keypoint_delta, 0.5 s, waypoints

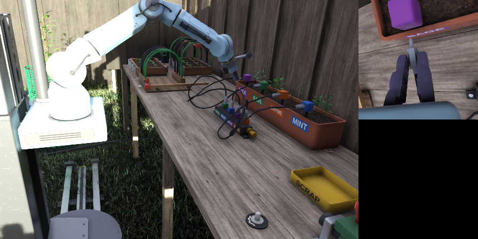R 277 305 1309, 50 79 36, 28 25 -93, 13. Base. Camera 448, 1 37 93, 100 -3 0

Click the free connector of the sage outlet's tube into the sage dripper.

R509500499502502490496495514 B500500500
